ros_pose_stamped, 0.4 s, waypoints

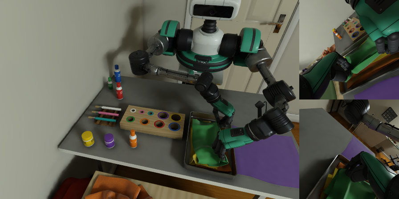R 461 126 59, 0 0 -100, -9 100 0, 0, tips 16 43 122, 21 56 125, 4 52 124, -12 50 122, -28 52 109. L 621 141 60, 0 0 -100, -9 100 0, 0, tips 12 -48 121, 20 -55 126, 4 -57 126, -13 -49 121, -28 -51 110. Base. Camera 1112 10 630, -75 -24 -61, -31 95 1
right_pose: {position: {x: 0.4606, y: 0.1263, z: 0.0587}, orientation: {x: -0.047, y: 0.999, z: -0.002, w: 0.002}}
right_gripper: {position: 0.0000}
right_thumb: {thumb_x: 0.0156, thumb_y: 0.0430, thumb_z: 0.1225}
right_index: {index_x: 0.0208, index_y: 0.0559, index_z: 0.1250}
right_middle: {middle_x: 0.0042, middle_y: 0.0521, middle_z: 0.1240}
right_ring: {ring_x: -0.0121, ring_y: 0.0500, ring_z: 0.1220}
right_little: {little_x: -0.0277, little_y: 0.0520, little_z: 0.1094}
left_pose: {position: {x: 0.6214, y: 0.1415, z: 0.0603}, orientation: {x: 0.045, y: -0.999, z: 0.001, w: 0.002}}
left_gripper: {position: 0.0000}
left_thumb: {thumb_x: 0.0121, thumb_y: -0.0484, thumb_z: 0.1208}
left_index: {index_x: 0.0204, index_y: -0.0553, index_z: 0.1255}
left_middle: {middle_x: 0.0041, middle_y: -0.0570, middle_z: 0.1260}
left_ring: {ring_x: -0.0126, ring_y: -0.0493, ring_z: 0.1214}
left_little: {little_x: -0.0277, little_y: -0.0514, little_z: 0.1096}
base: {forward: 0.0000, left: 0.0000, turn_left: 0.000}

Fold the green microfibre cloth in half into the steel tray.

right_pose: {position: {x: 0.4652, y: 0.1120, z: 0.0837}, orientation: {x: -0.046, y: 0.999, z: -0.004, w: -0.004}}
right_thumb: {thumb_x: 0.0168, thumb_y: 0.0568, thumb_z: 0.1166}
right_index: {index_x: 0.0201, index_y: 0.0457, index_z: 0.1210}
right_middle: {middle_x: 0.0045, middle_y: 0.0486, middle_z: 0.1222}
right_little: {little_x: -0.0276, little_y: 0.0527, little_z: 0.1094}
left_pose: {position: {x: 0.6213, y: 0.1257, z: 0.0853}, orientation: {x: 0.046, y: -0.999, z: -0.002, w: 0.004}}
left_thumb: {thumb_x: 0.0196, thumb_y: -0.0757, thumb_z: 0.1046}
left_index: {index_x: 0.0196, index_y: -0.0341, index_z: 0.1157}
left_middle: {middle_x: 0.0050, middle_y: -0.0444, middle_z: 0.1198}
left_ring: {ring_x: -0.0126, ring_y: -0.0497, ring_z: 0.1213}
left_little: {little_x: -0.0276, little_y: -0.0523, little_z: 0.1096}
base: {forward: 0.0002, left: 0.0000, turn_left: 0.000}
